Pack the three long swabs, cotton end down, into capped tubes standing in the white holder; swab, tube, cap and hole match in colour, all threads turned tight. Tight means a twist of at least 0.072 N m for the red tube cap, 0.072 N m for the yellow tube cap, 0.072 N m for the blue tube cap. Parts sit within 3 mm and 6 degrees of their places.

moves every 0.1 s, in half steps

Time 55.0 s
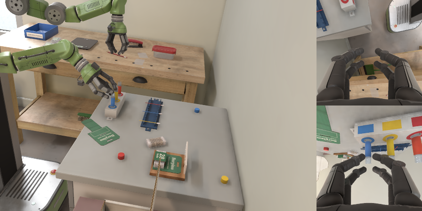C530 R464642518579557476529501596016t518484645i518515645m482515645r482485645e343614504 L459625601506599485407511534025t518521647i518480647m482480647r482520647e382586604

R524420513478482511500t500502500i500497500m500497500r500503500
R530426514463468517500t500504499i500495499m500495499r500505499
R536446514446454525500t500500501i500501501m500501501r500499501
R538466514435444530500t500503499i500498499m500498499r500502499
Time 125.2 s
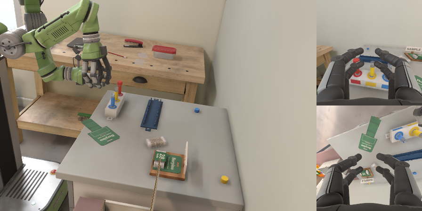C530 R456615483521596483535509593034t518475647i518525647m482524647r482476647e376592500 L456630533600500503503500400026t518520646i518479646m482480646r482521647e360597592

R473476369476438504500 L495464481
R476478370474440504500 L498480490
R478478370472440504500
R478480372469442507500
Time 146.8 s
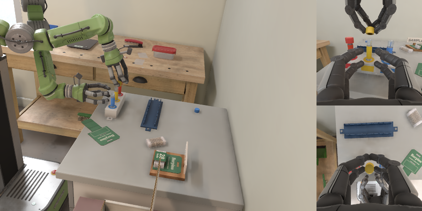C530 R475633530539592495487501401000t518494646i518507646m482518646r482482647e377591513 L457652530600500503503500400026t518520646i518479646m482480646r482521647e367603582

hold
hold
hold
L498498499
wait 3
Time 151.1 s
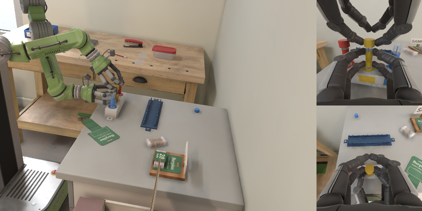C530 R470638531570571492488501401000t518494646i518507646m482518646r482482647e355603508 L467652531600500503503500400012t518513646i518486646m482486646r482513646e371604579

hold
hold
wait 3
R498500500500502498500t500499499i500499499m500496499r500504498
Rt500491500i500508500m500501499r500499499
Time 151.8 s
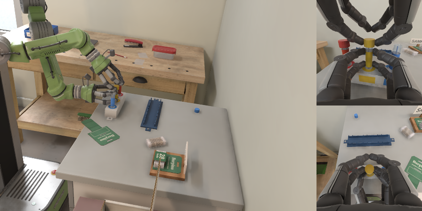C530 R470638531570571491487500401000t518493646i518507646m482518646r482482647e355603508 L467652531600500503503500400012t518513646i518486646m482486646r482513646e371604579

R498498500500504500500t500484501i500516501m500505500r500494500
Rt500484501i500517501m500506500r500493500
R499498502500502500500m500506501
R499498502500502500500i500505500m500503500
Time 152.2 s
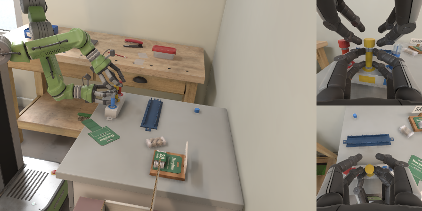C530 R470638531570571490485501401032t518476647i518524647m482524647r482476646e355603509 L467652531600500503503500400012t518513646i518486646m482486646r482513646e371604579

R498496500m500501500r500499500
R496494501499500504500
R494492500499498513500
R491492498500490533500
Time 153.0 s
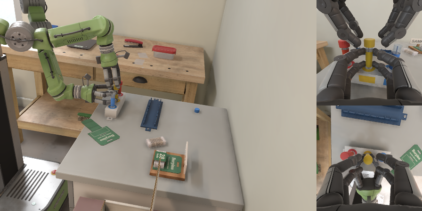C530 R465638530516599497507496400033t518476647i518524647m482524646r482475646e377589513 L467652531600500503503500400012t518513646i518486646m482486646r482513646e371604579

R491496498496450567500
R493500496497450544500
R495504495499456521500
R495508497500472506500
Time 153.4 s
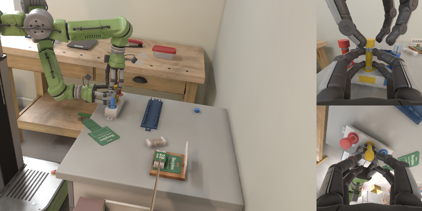C530 R464639530490599496540500409033t518476647i518524647m482524646r482475646e394575515 L467652531600500503503500400012t518513646i518486646m482486646r482513646e371604579

R498506499
R498504499
hold
hold
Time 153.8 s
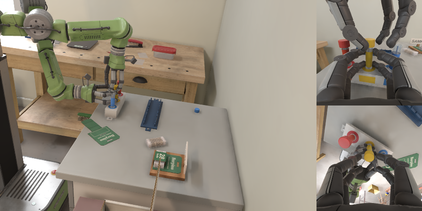C530 R464639529490599495542500409033t518476647i518524647m482524646r482475646e394576515 L467652531600500503503500400012t518513646i518486646m482486646r482513646e371604579

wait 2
Rt500504500i500496500m500497500r500504500
Rt500505500i500495500m500491500r500509500
Rt500505500i500495500m500490500r500510500
Rt500505500i500495500m500495500r500505500
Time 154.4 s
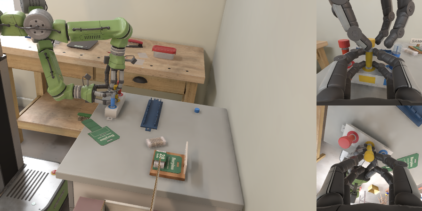C530 R464639529490599495542500409024t518480647i518520647m482518647r482482647e394576515 L467652531600500503503500400012t518513646i518486646m482486646r482513646e371604579

Rt500505500i500495500m500497500r500504500
Rt500502499i500497499m500498499r500502499
Rt500505498i500491497m500491497r500509497
Rt500510496i500485494m500486495r500514495
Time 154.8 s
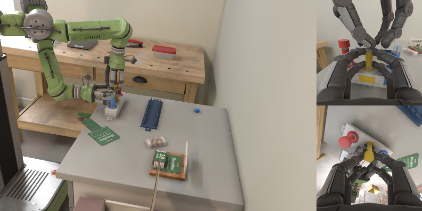C530 R464639529490599495542500409020t518482646i518518647m482511645r482489645e394576515 L467652531600500503503500400012t518513646i518486646m482486646r482513646e371604579

R499498502500506500500t500511495i500483493m500486494r500514494
R497500505500526500500t500512496i500483494m500489496r500510496
R496500507500552500500t500512496
R497500511502580500500m500492497
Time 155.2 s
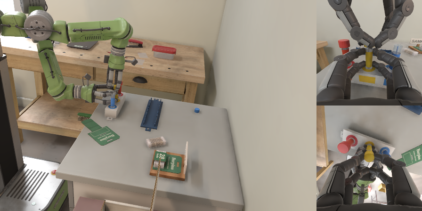C530 R464640531489599498516500401018t518483646i518517646m482506643r482494643e395577515 L467652531600500503503500400012t518513646i518486646m482486646r482513646e371604579

R497500513502600500500
R499500515500608500500
R503500514500610500500
R507500513500610500500
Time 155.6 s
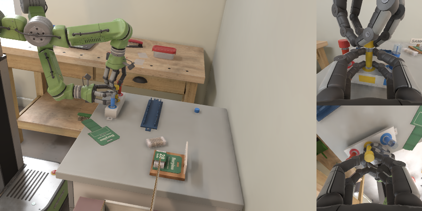C530 R465640534491599507441500419018t518484646i518517647m482506643r482494643e394582514 L467652531600500503503500400012t518513646i518486646m482486646r482513646e371604579

R509500510500610500500
R510500508500610500500
R510500506500610500500e493520498 Lt500490496i500514495m500515494
R511500501500610500500e493516498
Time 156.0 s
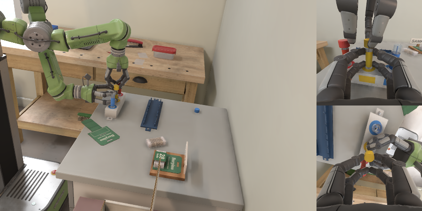C530 R467640535497599511403500477018t518483646i518517647m482506643r482494643e393587514 L467652531600500503503500400012t518513646i518486646m482486646r482513646e371604579

R512500499500610500500 Le503494495
R512498497500610500500
R511500495500610500500
R508500492502610500500
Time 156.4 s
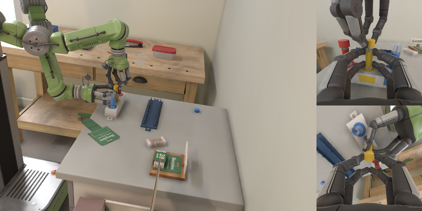C530 R471640534507599509422500563018t518483646i518517647m482506643r482494643e392591514 L467652531600500503503500400012t518513646i518486646m482486646r482513646e371603579

R506498490500610500500
R503500489500612500500
R503500487500612498500
R499498486500610500500
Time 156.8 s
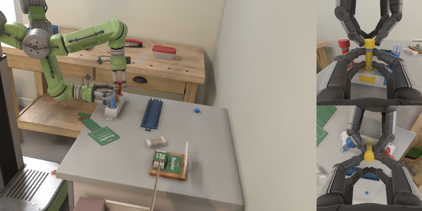C530 R472640531511599501493500600018t518483646i518517647m482506643r482494643e391595514 L467652531600499503503500400012t518513646i518485646m482486646r482513646e371603579

R497498486500610500500
R495500487500610500500
R491500488500610500500
R487500489500610500500
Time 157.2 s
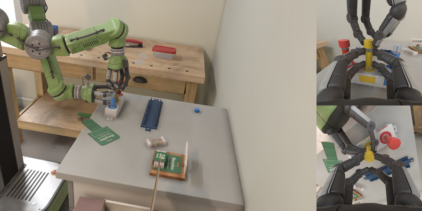C530 R471640529509599494560500580018t518483646i518517647m482506643r482494643e392596515 L467652531600499503503500400012t518513646i518485646m482486646r482513646e371603579

R485498491500610500500
R484498496500608500500
R485500498500602500500i500482493
R487500499500582500500
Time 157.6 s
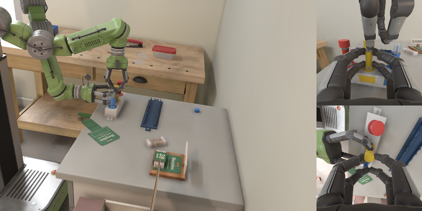C530 R468640527501599489600500506018t518484646i518517647m482506643r482494643e394596516 L467652531600499503503500400012t518513646i518485646m482486646r482513646e371603579

R490498500500558500500
R494498500500530500500
R496498501
hold
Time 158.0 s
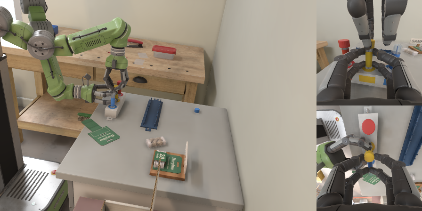C530 R467640527498599489599500486018t518484646i518517647m482506643r482494643e395596516 L467652531600500503503500400012t518513646i518485646m482486646r482513646e371603579

hold
R498498500500502500500t500507497i500488496m500495498r500505498
R496498501500504500500t500502499i500497499m500499499r500501499
R496498501500506500500t500499500i500501500m500501500r500499500
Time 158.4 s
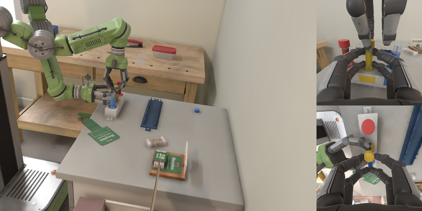C530 R467640527498599489599500484020t518483646i518518647m482506644r482493644e395596516 L467652531600500503503500400012t518513646i518485646m482486646r482513646e371603579

R496498501500508498500t500499500i500501500m500501500r500499500
R496496501500508498500t500498500i500502500m500502500r500498500
R496496501500506500500t500498500i500502500m500503500r500497500
R498498500500506500500t500494500i500506500m500511501r500490501
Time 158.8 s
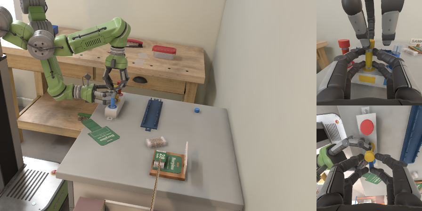C530 R467640527498599489598500479025t518480647i518521647m482509644r482490644e395596516 L467652531600500503503500400012t518513646i518485646m482486646r482513646e371603579

R498498499t500496500m500513502r500488502
R500492498500480500500i500502500m500511502r500489502
R504486499500452500500m500507502r500493502
R509486502500420500500m500504501r500496501
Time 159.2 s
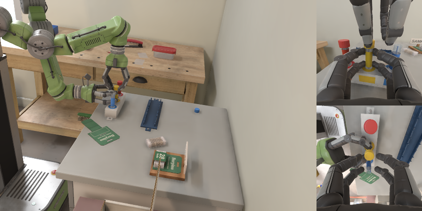C530 R468638527501599489600500502032t518477647i518524647m482521646r482478646e395596516 L467652531600500503503500400012t518513646i518485646m482486646r482513646e371603579

R511490503500396500500
R512494505500386500500
R510498508498384500500r500499500e493494496
R509498510498382500500m500501500e495492495 Le500504500
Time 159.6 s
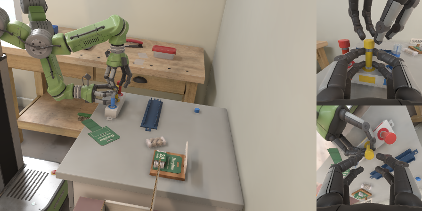C530 R471637528508599493565500576031t518477647i518524647m482523646r482477646e393595516 L467652531600500503503500400012t518513646i518485646m482486646r482513646e371603578

R507498513500382500500e493492496
R504500516500384500500
R500498516500384498500
R496500516500384500500
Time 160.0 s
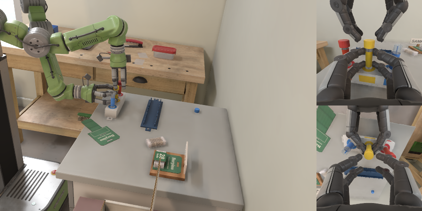C530 R472637532511599501495500600031t518477647i518524647m482524646r482477646e392594515 L467652531600500503503500400012t518513646i518485646m482486646r482513646e371603579

R493498514500384500500
R491498513500384500500
R488500511500384500500
R486498510500384500500
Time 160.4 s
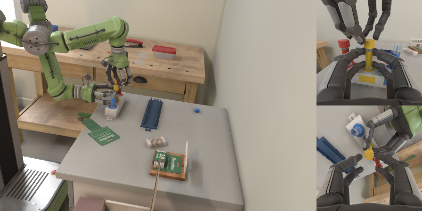C530 R470638535506599509415500553031t518477647i518524647m482524646r482477646e392591514 L467652531600500503503500400012t518513646i518485646m482486646r482513646e371603579

R483498508500382498500
R483498504500382498500
R482500500498384500500e506468500
R483504496498384500500
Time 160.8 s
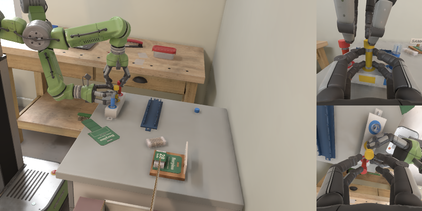C530 R467638535497599510405500470031t518477647i518524647m482524646r482477646e393586514 L467652531600500503503500400012t518513646i518485646m482486646r482513646e371603579

R484508494500386500500
R488510493500408500500
R490508494500436500500
R493504498500466498500
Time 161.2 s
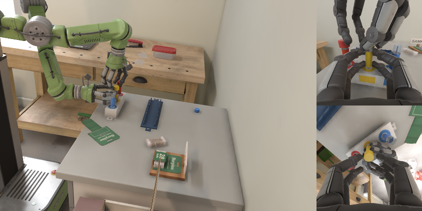C530 R465640534492599507439500421031t518477647i518524647m482524646r482477646e394582514 L467652531600500503503500400012t518513646i518485646m482486646r482513646e371603579

R496502501500486498500
R498500500500496500500
hold
R498498500500500500500
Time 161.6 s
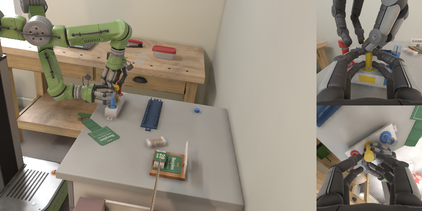C530 R464640534492599507441500419031t518477647i518524647m482524646r482477646e394582514 L467652531600500503503500400012t518513646i518485646m482486646r482513646e371603579

hold
hold
Rt500505500i500494499m500496500r500504500
hold
Rt500505500i500494500m500496500r500504500
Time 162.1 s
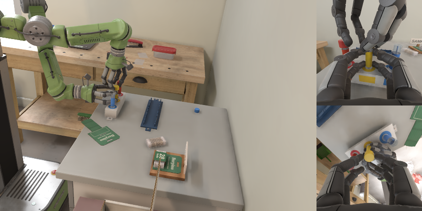C530 R464640534492599506441500419023t518481647i518520646m482521646r482480646e394582514 L467652531600500503503500400012t518513646i518485646m482486646r482513646e371603579

Rt500505500i500495500m500496500r500504500
Rt500502500i500501500m500496500r500504500
Rt500500499m500496500r500504500
Rt500504498i500494498m500497499r500503499
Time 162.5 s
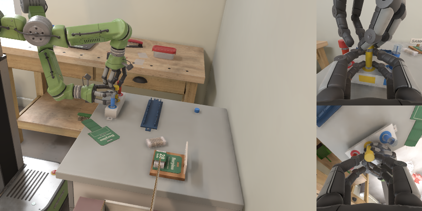C530 R464640534492599506441500419022t518482647i518520647m482516646r482484646e394582514 L467652531600500503503500400012t518513646i518485646m482486646r482513646e371603579

Rt500508497i500487496m500492497r500508497
Rt500513496i500482494m500487495r500513495
Ri500482494m500488495r500512495
R498498500500512500500t500513496
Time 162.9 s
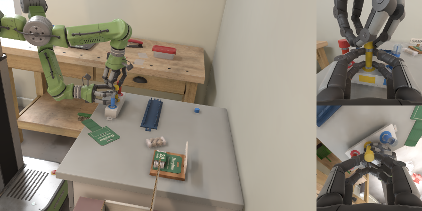C530 R465640534492599507441500420018t518484647i518518647m482507642r482494642e394582514 L467652531600500503503500400012t518513646i518485646m482486646r482513646e371603579

R500498502500532500500i500482493
R503500505500558500500
R506500507500582500500
R510500506500598500500
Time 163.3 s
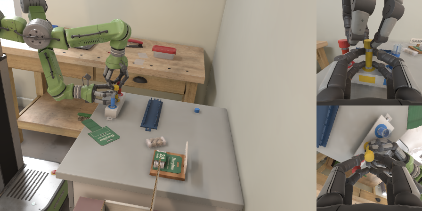C530 R466640535495599509414500448018t518484647i518517647m482506642r482494642e393585514 L467652531600500503503500400012t518513646i518485646m482486646r482513646e371603579

R511500503500604500500
R511500501500604498500
R510500500500604498500
R509500496500604500500
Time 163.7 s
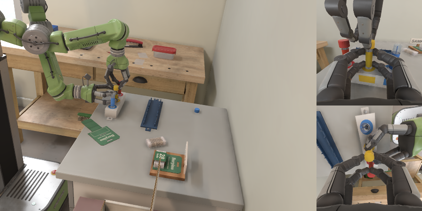C530 R469640535504599510405501531018t518484647i518517647m482506642r482494642e392590514 L467652531600500503503500400012t518513646i518485646m482486646r482513646e371603579

R509500494500604500500
R508500492500604500500
R506500490502604500500
R503500489502604500500
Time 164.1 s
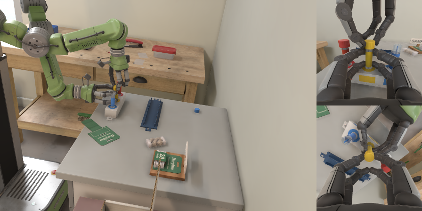C530 R471640533510599505453500588018t518484647i518517647m482506642r482494642e391593514 L467652531600499503503500400012t518513646i518486646m482486646r482513646e371603579

R501500487500604500500
R499500488500604500500
R497500488500604500500
R495500487500604500500
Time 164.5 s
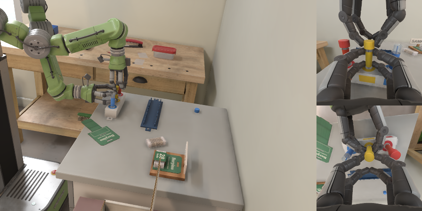C530 R472640530510599497528501596018t518484647i518517647m482506642r482494642e392595515 L467652531600499503503500400012t518513646i518485646m482486646r482513646e371603579

R491500488500602500500
R489500490500602500500
R488500493500604498500
R486500493500604498500
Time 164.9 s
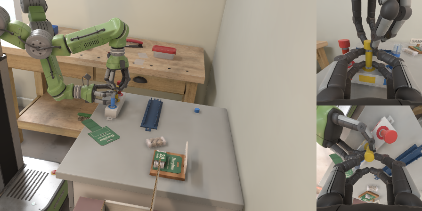C530 R470640528505599490587500550018t518484647i518518647m482506642r482494642e393596516 L467652531600499503503500400012t518513646i518485646m482486646r482513646e371603579

R486500495500602500500
R487500497500592500500
R489498499500572500500
R492498500500546500500
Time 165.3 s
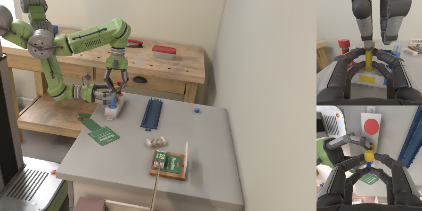C530 R467640527498599489600501492018t518484647i518518647m482506642r482494642e395596516 L467652531600499503503500400012t518513646i518485646m482486646r482513646e371603579

R494498501500520500500
hold
hold
hold
R498498500500502498500t500506497i500491497m500498499r500502499 Lt500490495i500515493m500514494
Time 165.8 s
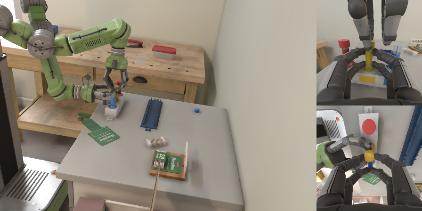C530 R467640527498599489599501487018t518484647i518518647m482506642r482494642e395595516 L467652531600499503503500400012t518513646i518485646m482486646r482513646e371603579

R498498500500506498500t500499500i500499500m500499500r500501500
R496498501500508500500i500501500m500501500r500499500
R496498501500506500500t500499500i500502500m500502500r500498500
R496498501500506500500t500499500i500502500m500503500r500497500
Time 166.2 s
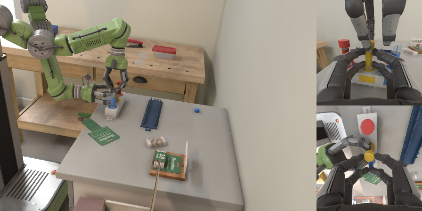C530 R467640527498599489598500482022t518482647i518519647m482508643r482492643e395596516 L467652531600500503503500400012t518513645i518485646m482485646r482513646e371603579

R498498500500506500500t500498500i500502500m500503500r500497500
R498498500500508500500t500494500i500505500m500510502r500490502
R498496500500504500500t500495500i500504500m500511503r500489503
R500492500500482500500i500502500m500510503r500489503
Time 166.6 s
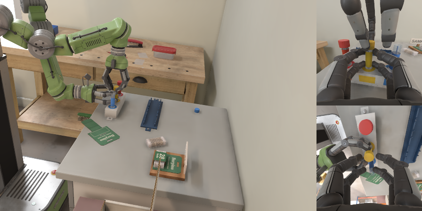C530 R467640527498599489598500479032t518476647i518524647m482518645r482483645e395595516 L467652531600500503503500400012t518513645i518485646m482485646r482513646e371603579

R502486500500454500500t501500499m500507502r500493502
R506486500500422500500r500496501
R511490501500400500500
R511496503500392500500e493490498
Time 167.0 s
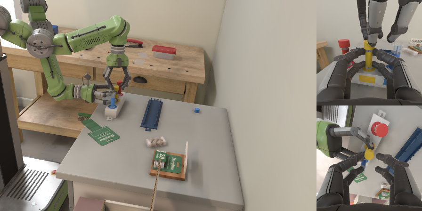C530 R469638527504599490592500539031t519477646i518524647m482522646r482478646e394595516 L467652531600500503503500400012t518513645i518485646m482485646r482513646e371603579

R512496507500390500500r500499500
R509498510500388500500
R507498513500388500500m500501500
R503500514500388500500
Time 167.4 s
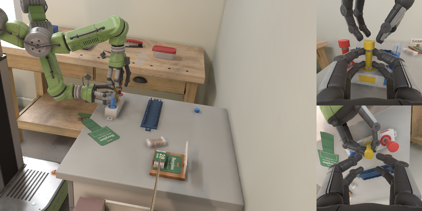C530 R472638530510599496534500594031t519477646i518524647m482523646r482477646e393593515 L467652531600500503503500400012t518513645i518485646m482485646r482513646e371603579

R499500515500390500500
R498498515500390500500
R496498516500388500500
R491500515500388500500
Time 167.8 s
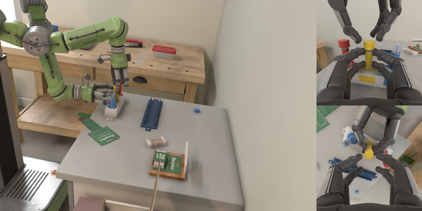C530 R472638533509599505454500589031t519477646i518524647m482523646r482477646e392592514 L467652531600500503503500400012t518513645i518485646m482485646r482513646e371603579

R489500513500388500500
R488498509500390500500
R485498508500390500500
R483504506500388500500
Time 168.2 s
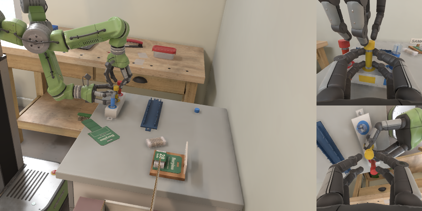C530 R469638535503599510404500527031t519477646i518524647m482523646r482477646e392589514 L467652531600500503503500400012t518513645i518485646m482485646r482513646e371603579

R484508502500392500500e504476499
R485510499500414500500
R490510500500440500500
R494506500500466500500
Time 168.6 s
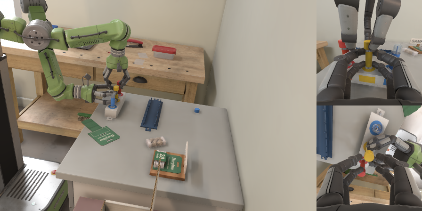C530 R467640535497599510404500471031t519477646i518524647m482523646r482477646e393586514 L467652531600500503503500400012t518513645i518485646m482485646r482513646e371603579

R496500501500486500500
hold
hold
R498500499500500498500
